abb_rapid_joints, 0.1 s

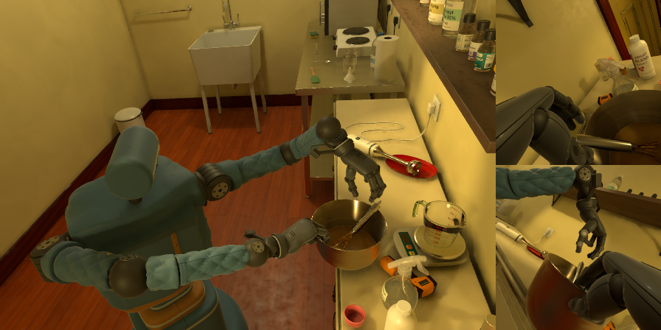R joints 123 -23 -110 64 -131 -4 -110, 480 387 108, 4 62 -78, 12 77 62, 0, tips 17 40 123, 24 57 124, 6 54 125, -14 59 120. L joints 9 82 49 106 76 -88 23, 500 559 187, 19 -3 -98, -95 -26 -18, 37, tips 17 -20 124, 26 -73 125, 6 -73 124, -13 -41 67. Torso joints 165. Camera 1016 -96 885, -72 40 -57, 56 82 -13
T_ROB_R: MoveAbsJ [123.2,-22.6,-109.7,64.2,-131.4,-3.6,-110.0], vmax, fine, tool0;
T_ROB_R: g_MoveTo 0.0;
T_ROB_R: Set_thumb [17.3,40.2,122.9];
T_ROB_R: Set_index [24.4,57.4,124.3];
T_ROB_R: Set_middle [5.6,53.9,125.2];
T_ROB_R: Set_ring [-13.6,58.7,120.4];
T_ROB_L: MoveAbsJ [8.7,81.5,48.9,106.4,76.0,-87.6,23.5], vmax, fine, tool0;
T_ROB_L: g_MoveTo 36.6;
T_ROB_L: Set_thumb [17.2,-20.2,123.9];
T_ROB_L: Set_index [25.9,-73.3,124.8];
T_ROB_L: Set_middle [5.6,-73.3,124.4];
T_ROB_L: Set_ring [-13.1,-40.6,67.3];
Set_torso [165.5];

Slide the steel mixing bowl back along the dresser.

T_ROB_R: MoveAbsJ [122.7,-22.4,-109.2,64.4,-131.6,-3.2,-110.4], vmax, fine, tool0;
T_ROB_R: Set_thumb [19.9,57.4,115.9];
T_ROB_R: Set_index [23.6,48.2,120.7];
T_ROB_R: Set_middle [5.6,44.2,120.3];
T_ROB_R: Set_ring [-13.7,56.9,119.6];
T_ROB_L: MoveAbsJ [8.4,82.8,48.5,108.2,72.1,-91.0,33.3], vmax, fine, tool0;
T_ROB_L: g_MoveTo 36.7;
T_ROB_L: Set_thumb [17.3,-20.0,123.5];
T_ROB_L: Set_index [26.1,-74.0,124.7];
T_ROB_L: Set_ring [-13.1,-40.6,67.2];
